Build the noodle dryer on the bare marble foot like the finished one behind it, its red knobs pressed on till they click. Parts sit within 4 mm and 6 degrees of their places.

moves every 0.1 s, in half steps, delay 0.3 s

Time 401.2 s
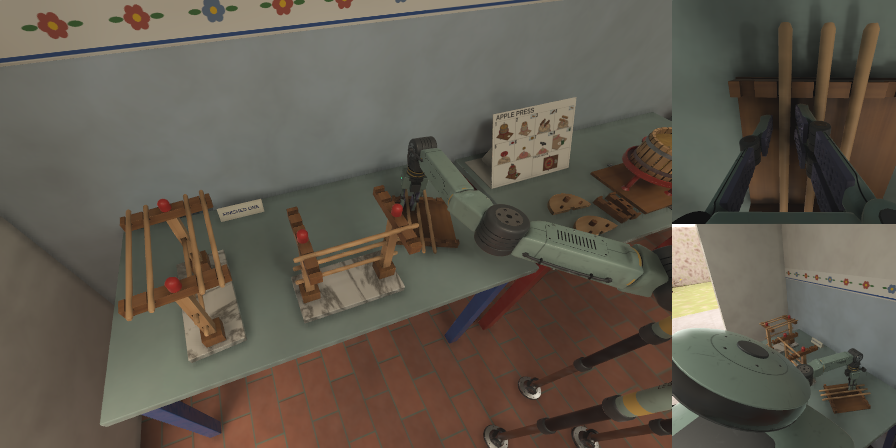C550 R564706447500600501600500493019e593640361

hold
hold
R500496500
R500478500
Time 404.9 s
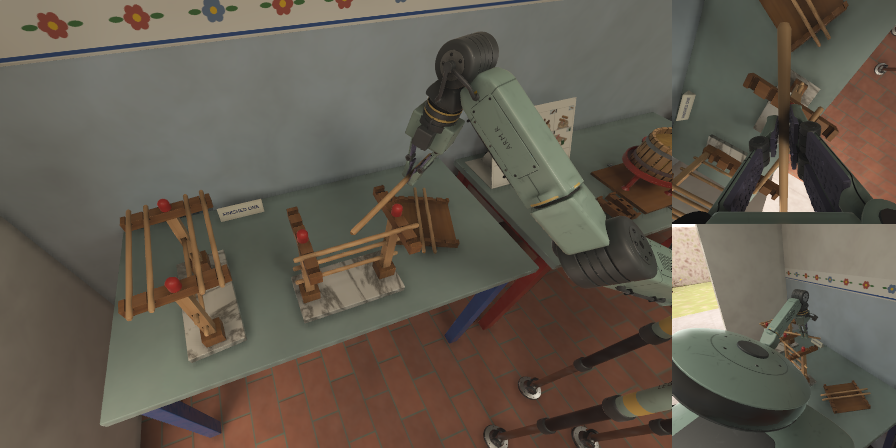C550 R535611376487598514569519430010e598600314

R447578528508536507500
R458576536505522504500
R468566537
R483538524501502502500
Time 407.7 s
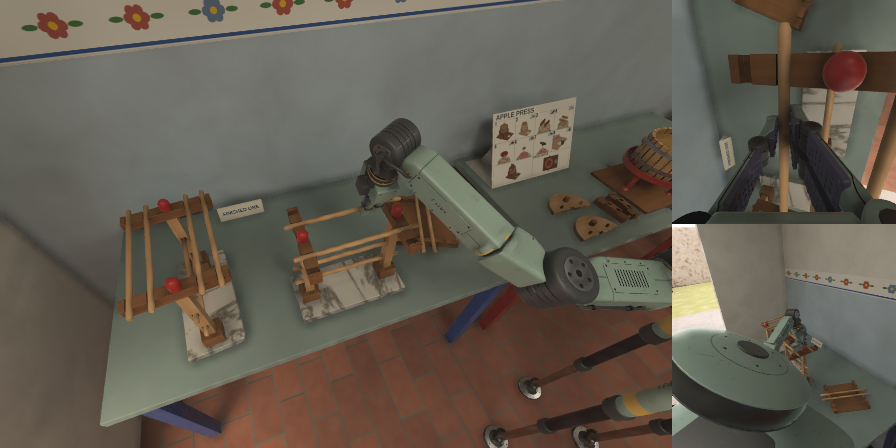C550 R517641382490595529531531410018e591618316

hold
R499494498
R501472497
R504446498
R514426506
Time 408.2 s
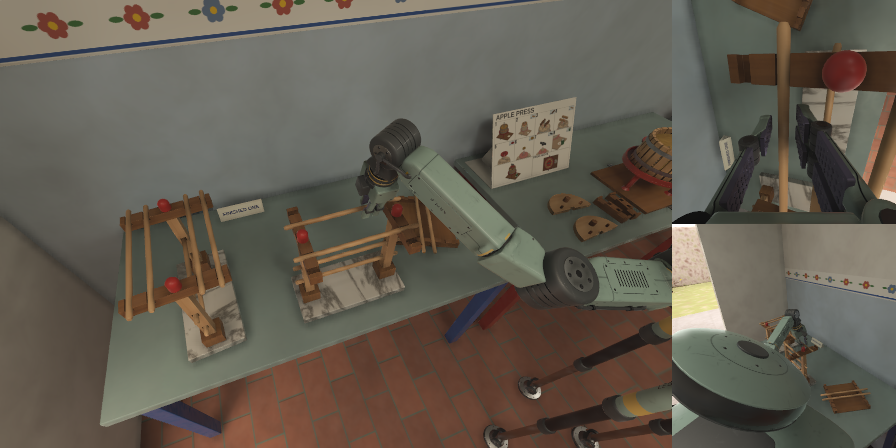C550 R517641382490595529531531410027e591618316

R527422522500498500500
R546434544496492502500
R561454561495484503500
R571478571488470504500
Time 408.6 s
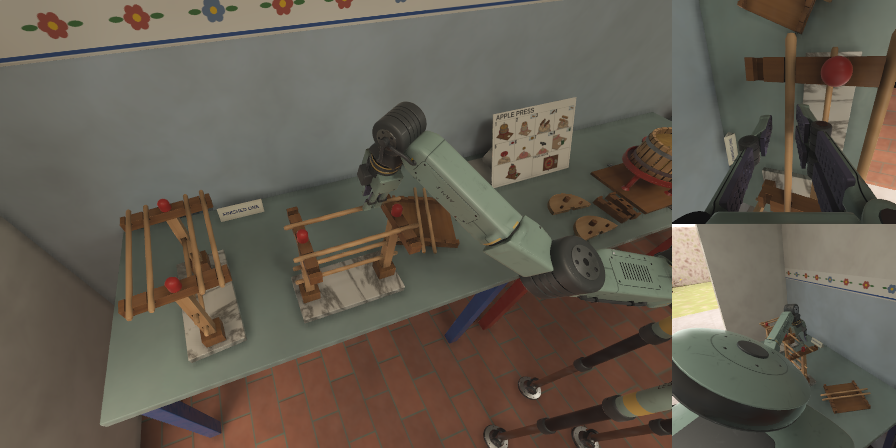C550 R519628382490595530532531410027e593610321

R574498572484456504500e506482520
R574520572481450503500
R570538569483450502500
R566552567484452499500
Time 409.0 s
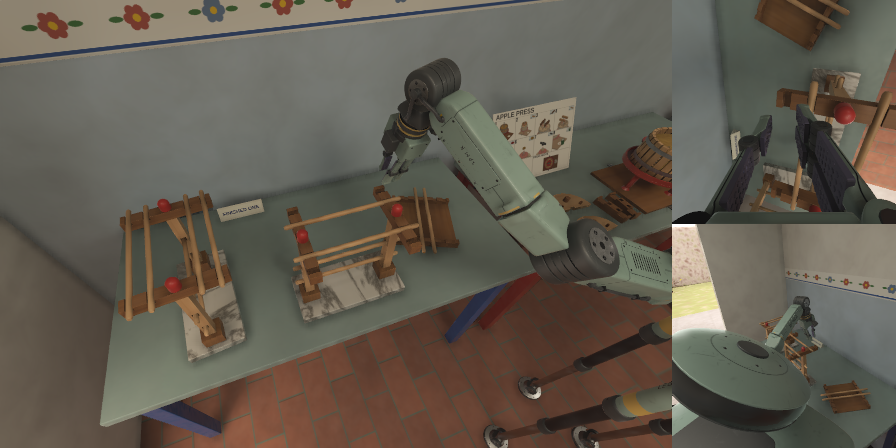C550 R532620395483596521546527415027e595604323

R562562558486456498500
R558574555486460498500
R554582551487462498500
R547586547488464495500
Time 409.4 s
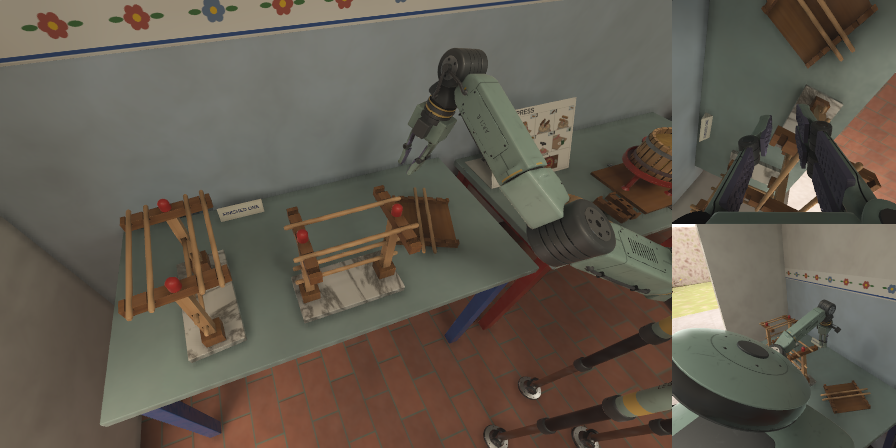C550 R547629409478597501573518434027e595603333

R542590541490468494500
R539596536491470496500
R537600532491472496500e499530546
R532600531493474495500e500530543
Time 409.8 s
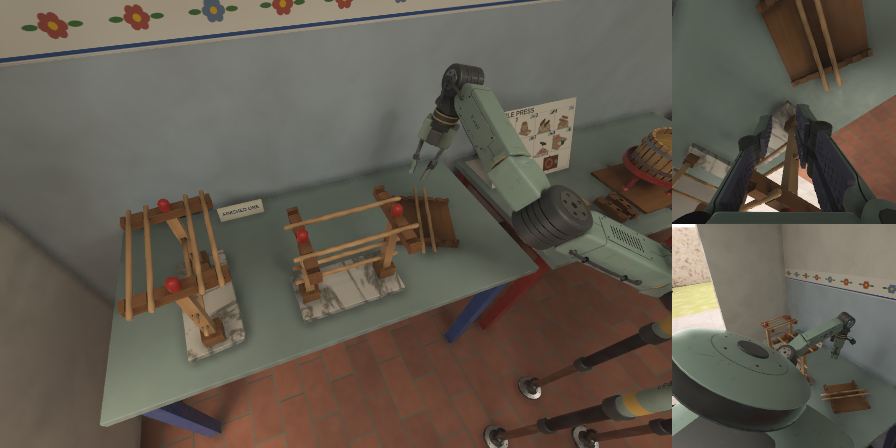C550 R559647420481597486589511455027e594609346

R528600528493474495500e500538543
R525602523493476495500e502532539
R522604520495478494500e503536537
R518596518495478496500
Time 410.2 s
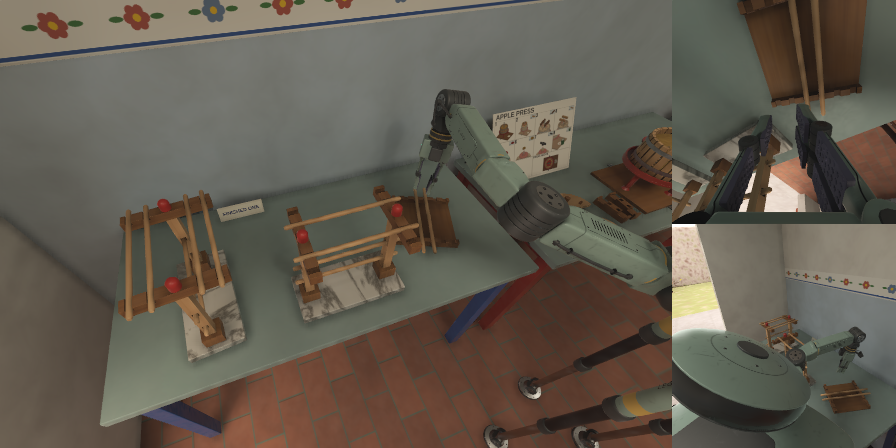C550 R566668427488596476597505474027e594617355

R515582515496482497500
R509548509499490498500
R504516503
R500498500
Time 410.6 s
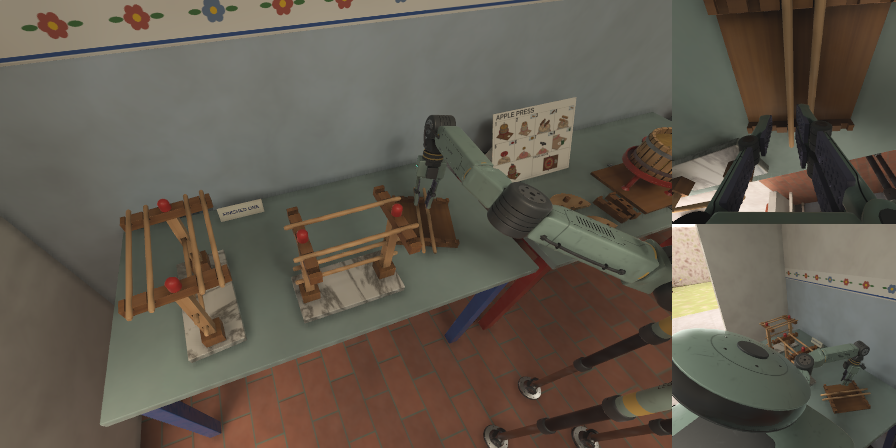C550 R571688431496595470599501489027e595623361

hold
R500502500
R500520500
R502538499
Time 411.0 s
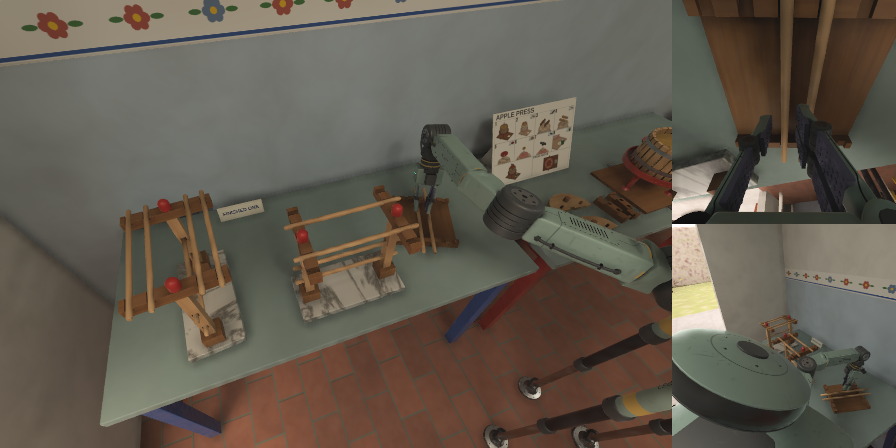C550 R572694432498595469600500494027e595627363

R503546501
R501544502500502500500
R500534500
R500526500
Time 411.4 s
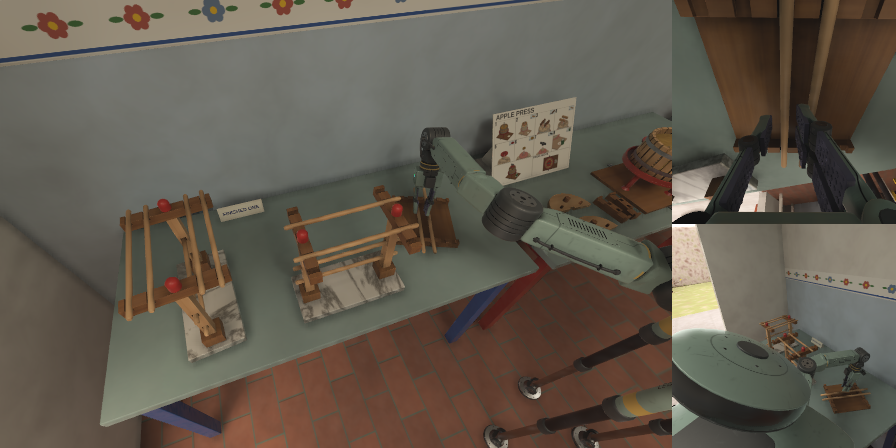C550 R572698432498595469600500494027e595629363

hold
R500502500
R500500500500500500473
hold
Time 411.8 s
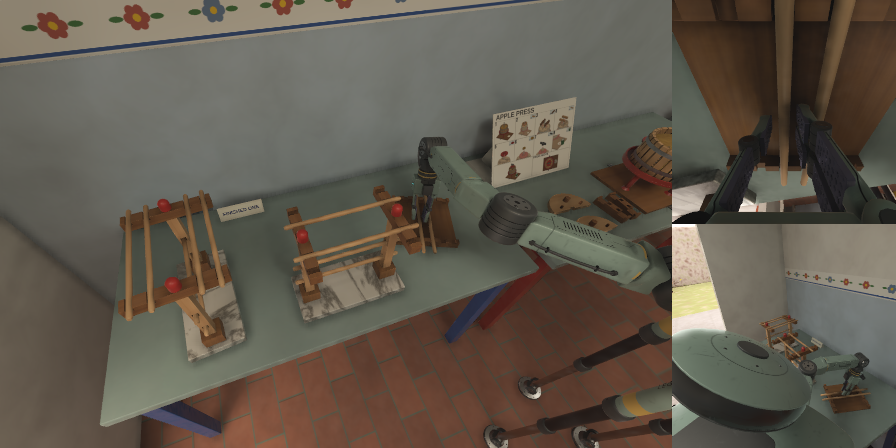C550 R572706432498595469600500493027e594633364

hold
hold
hold
hold
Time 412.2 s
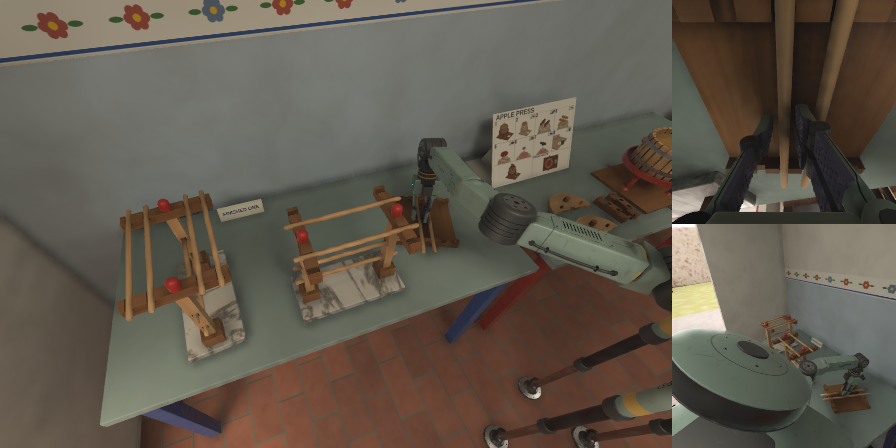C550 R572706432498595469600500493018e594633364

hold
hold
R500496500
R500476500
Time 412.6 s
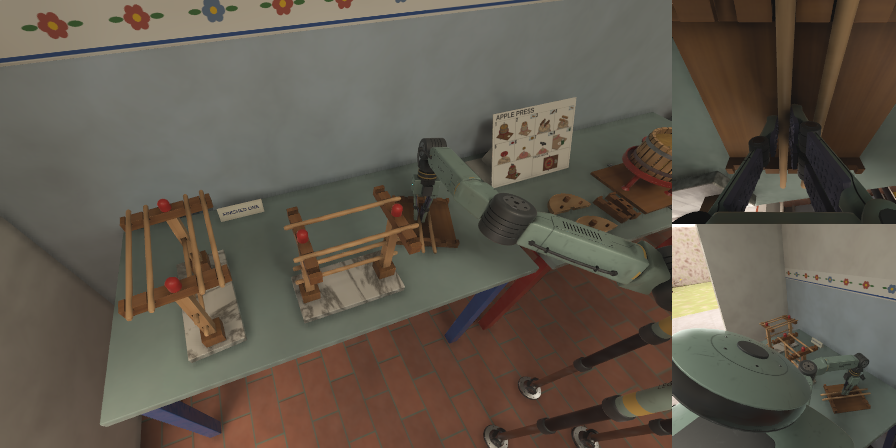C550 R572706432498595469600500493011e594633364

R500456500
R500442500
R500444500
R500464500
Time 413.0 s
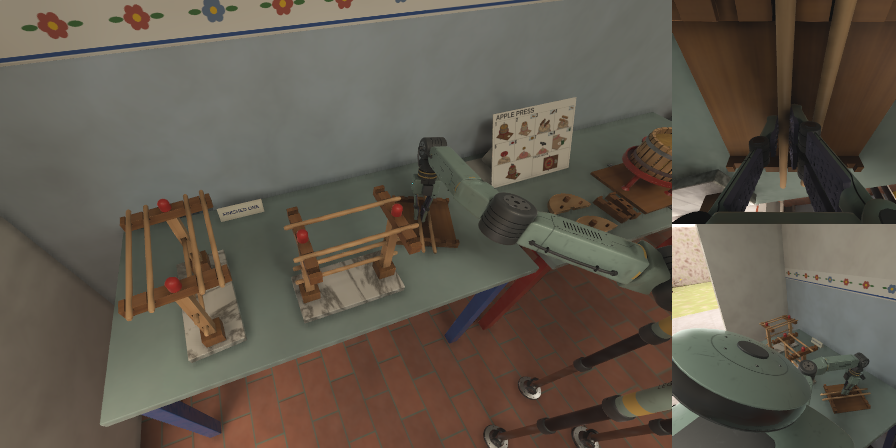C550 R572704432498595469600500493010e594632364

hold
hold
hold
hold
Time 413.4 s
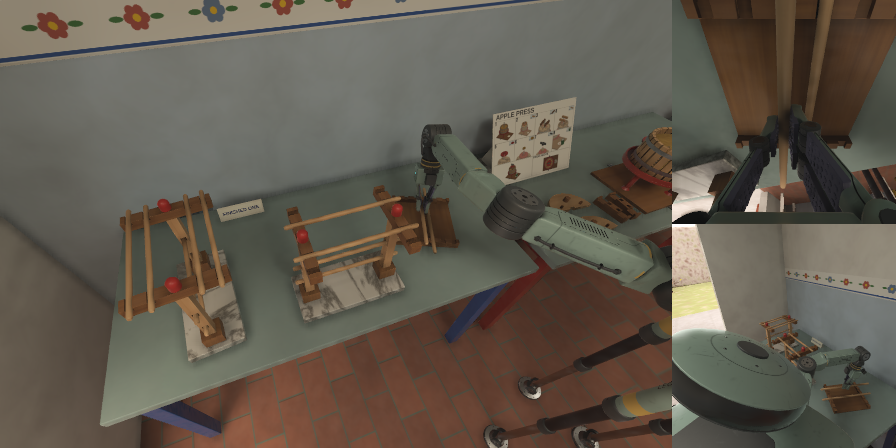C550 R572693432498595469600500493010e595627363

R502464486
R504428469
R503404458
R501404454
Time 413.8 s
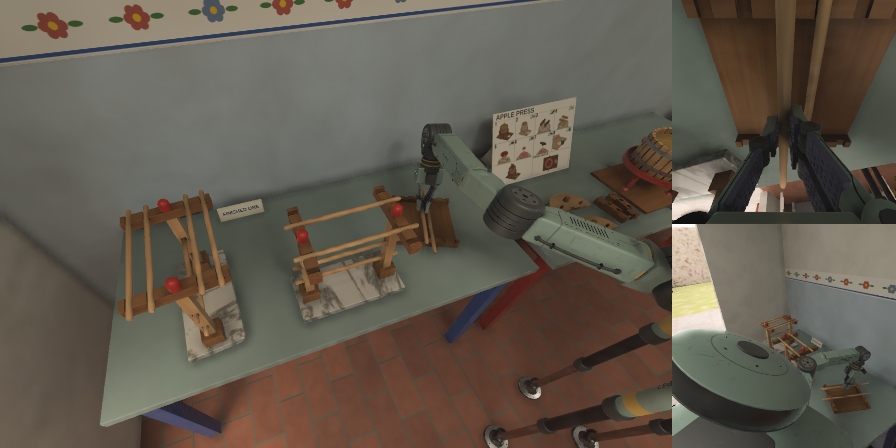C550 R572691431498595469600500493010e595625362

R498402454
R496402453
R490402451498502501500
R486404447498504501500
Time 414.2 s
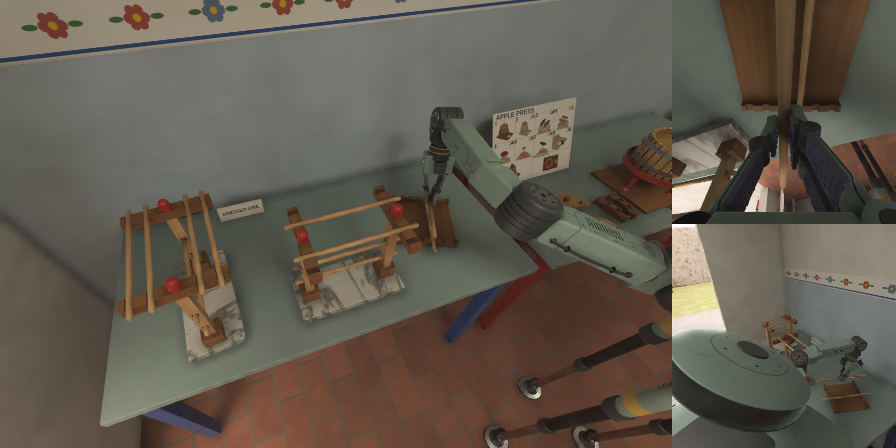C550 R572670421497595470600500493010e594613352

R478408446498508501500
R474410446499512503500
R469412444500518504500
R461418443501520506500
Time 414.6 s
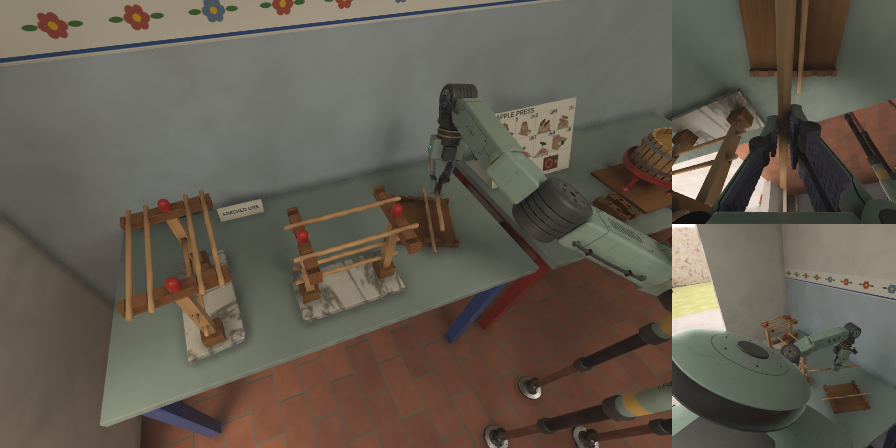C550 R569650410496595470599501489010e596603343

R453418441501524506500
R450424443501526506500
R443430442500526509500
R435434441502528508500
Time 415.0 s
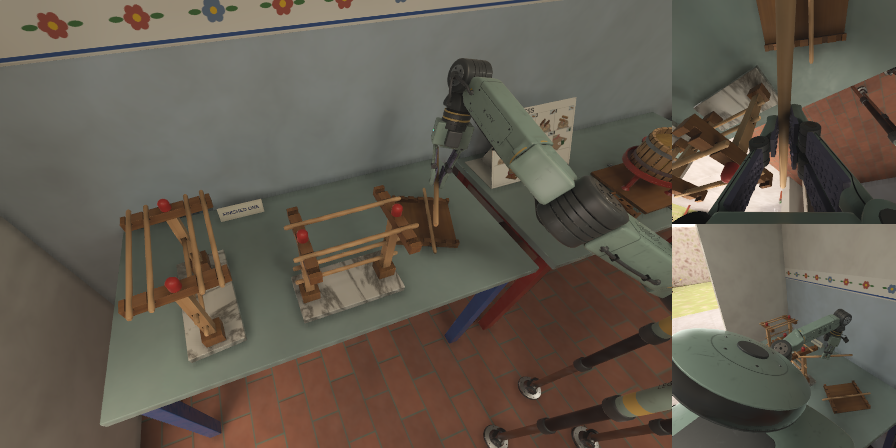C550 R561631398488595472597505474010e600594333

R428444445502530508500
R420450447502532508500
R413462451505534509500
R407476456506536511500
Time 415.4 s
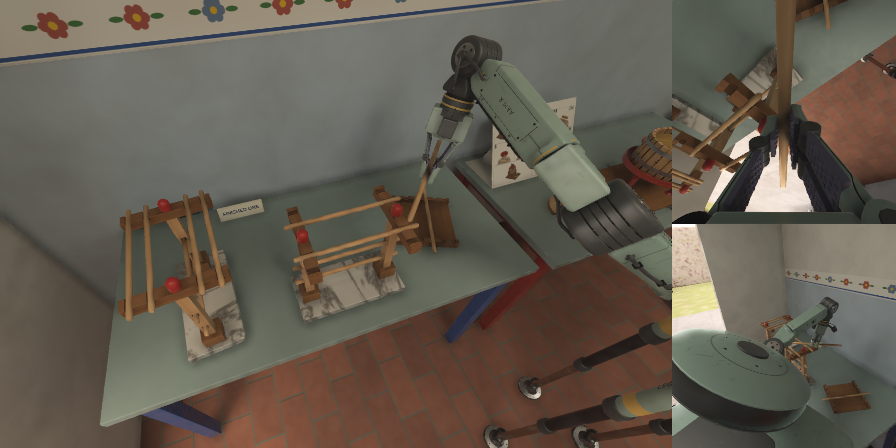C550 R547617386477595478589511455010e602590325

R399494467506540511500
R396510478507542510500
R398534495509542509500
R406552511509542509500
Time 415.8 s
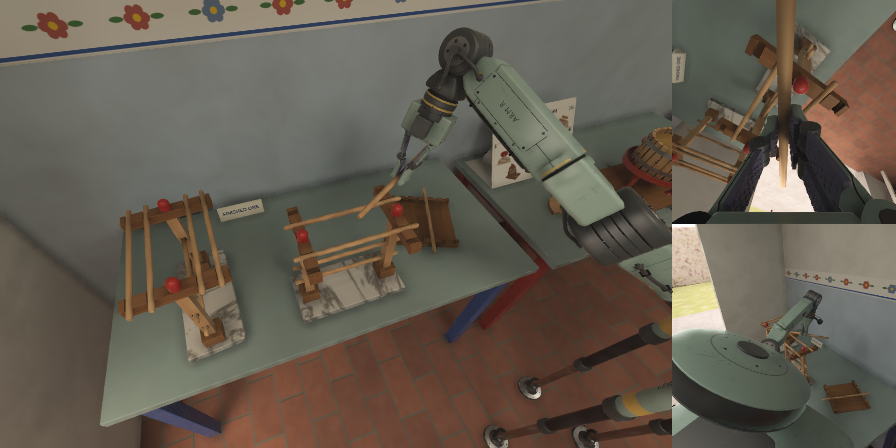C550 R527611377467594489572518433010e602591322

R423568529509540509500
R438576541508536507500
R452574546507530505500
R466564543506524503500
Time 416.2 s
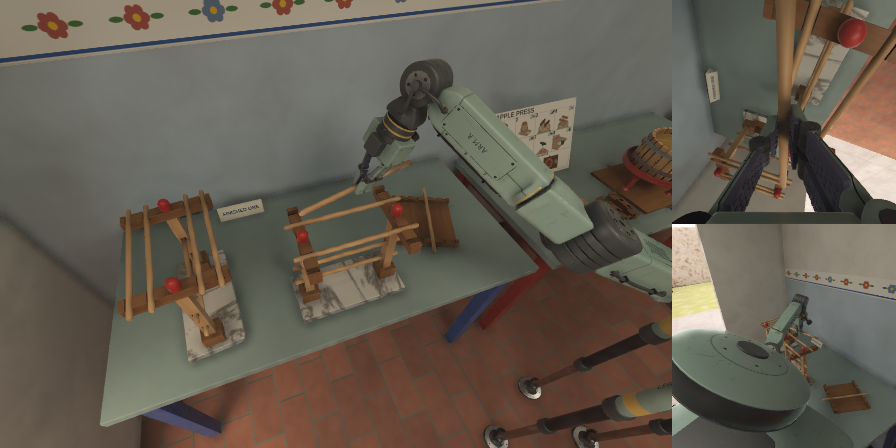C550 R507621378462592506548526416010e596601324

R483540527
R495514512503504501500
hold
hold
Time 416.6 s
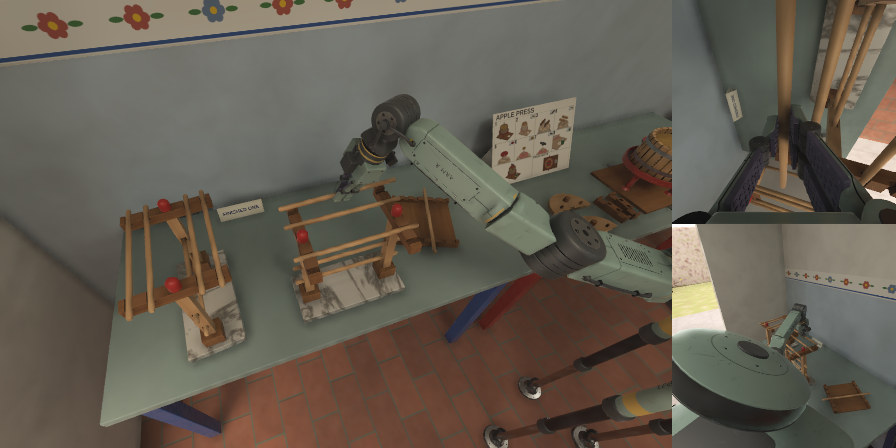C550 R499633386461591516533530410010e593609327

hold
hold
R501500502
R502502504
hold
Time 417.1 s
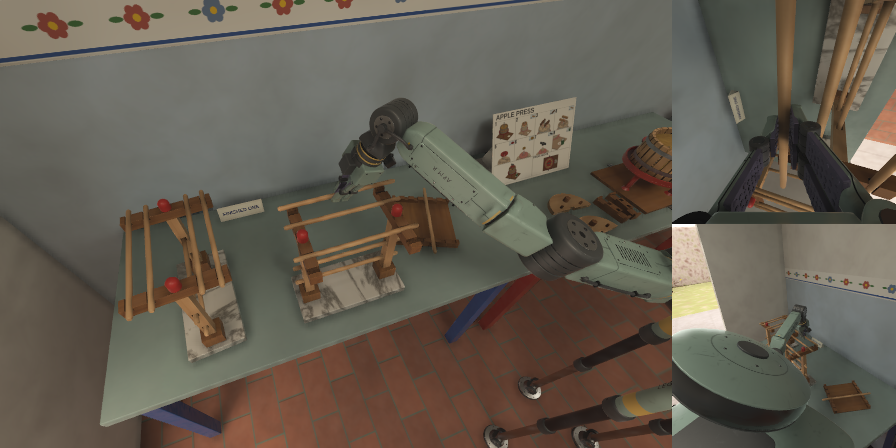C550 R499634386461591517532531410010e592609327

R500500500
hold
hold
R500502500
R500506500
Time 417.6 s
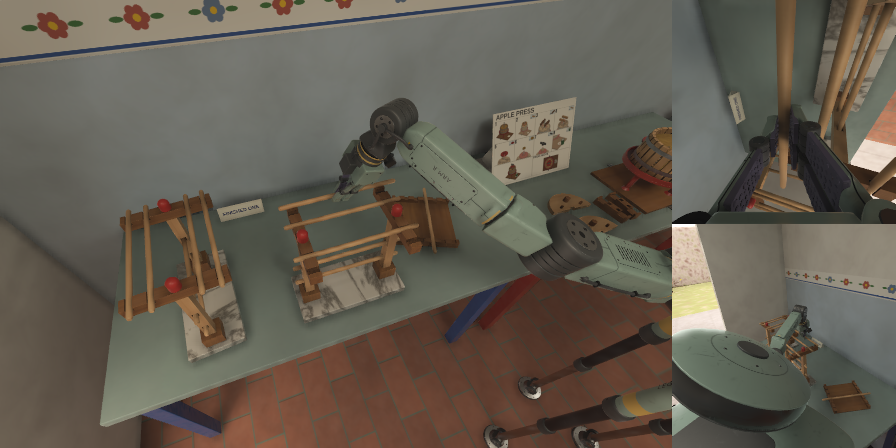C550 R499634386461591517532531411010e592609327

R500510500
R501510502
R500510500
R500510500500502500500
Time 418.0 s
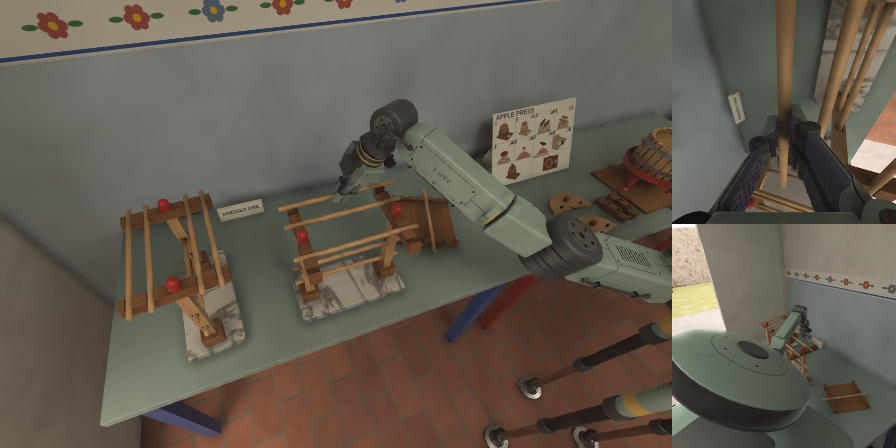C550 R499635386461591517532531411010e592610326

R500510500
R500510500
R500510500
R500510500
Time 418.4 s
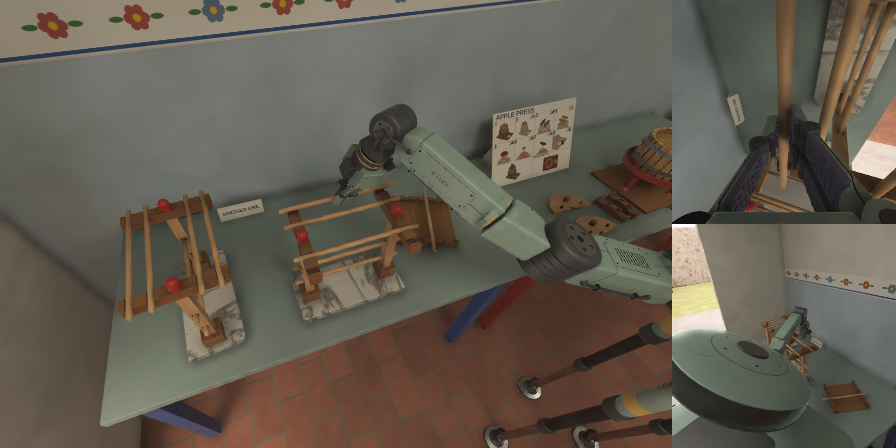C550 R499637387461591518531531410010e592611325

R500510500
R500510500
R500508500
R500508500
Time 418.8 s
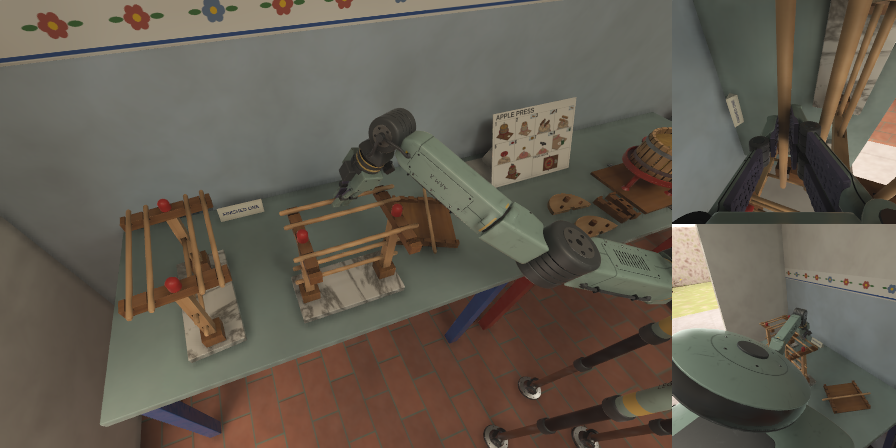C550 R499639386461591517532531410010e592612324

R500508500
hold
hold
R500502500500500500516
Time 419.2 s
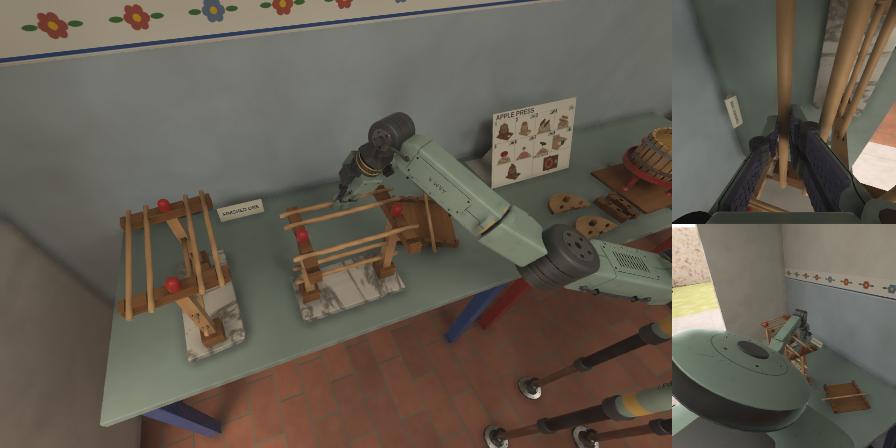C550 R499641386461591518532531410010e591612323

hold
hold
hold
hold
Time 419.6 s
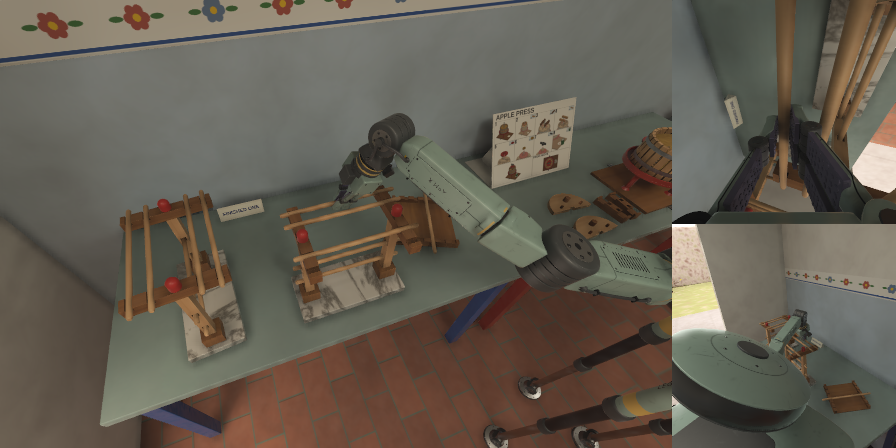C550 R499641387461591518532531410018e591613323

hold
R500494500
R504472498
R509448500500498500500
R523430506498490496500
